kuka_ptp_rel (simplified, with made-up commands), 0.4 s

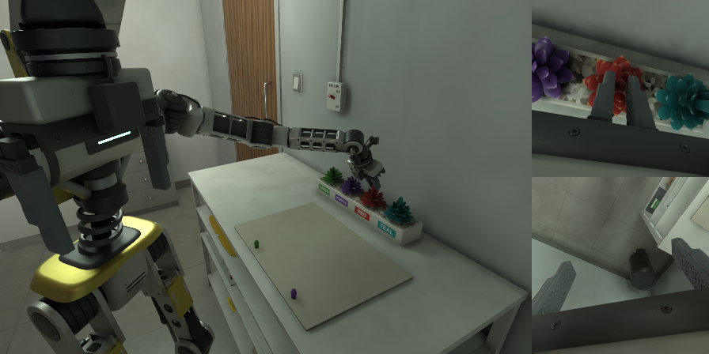R joints 145 48 -114 110 -51 97 -124, 349 -203 450, 0 0 -100, 0 100 0, 110. L joints 51 51 -42 53 -143 64 49, 571 585 133, 35 42 -84, 77 -64 0, 14. Torso joints 468. Base. Camera 583 -373 583, -37 83 -41, 92 38 -5

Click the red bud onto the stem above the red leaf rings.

R: PTP_REL {A1 -0.03, A2 0.03, A3 -0.03, A4 0.07, A5 -0.04, A6 -0.06, A7 0.01}
L: PTP_REL {A1 0.13, A2 -0.10, A3 0.04, A4 -0.06, A5 0.02, A6 0.19, A7 -0.04}
L: GRIP(25.8)
